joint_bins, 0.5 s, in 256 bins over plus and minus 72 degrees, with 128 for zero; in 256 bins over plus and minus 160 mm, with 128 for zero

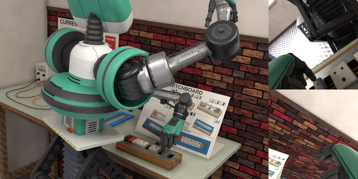R joints 122 37 -70 86 -97 105 -133, 475 -148 607, 0 0 -100, 100 0 0, 96, tips 15 -12 123, 21 106 124, 4 106 125, -13 107 122, -28 104 102. L joints 57 4 -74 69 89 -97 -101, 343 -74 72, 0 0 -100, 96 29 0, 15, tips 15 -25 124, 15 -67 125, 6 -44 74, -10 -40 66, -21 -39 59. Torso joints 353. Base. Camera -579 -997 744, 59 75 -31, 80 -60 6

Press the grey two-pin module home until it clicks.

128 128 128 128 128 128 128 255 128 128 128 128 128 128 128 128 128 128 128 128 128 128 128 127 127 127 125 127 129 126 31 128 125 127 128 129 128 129 128 128 128 128 129 128 128 129 128 128 128 128
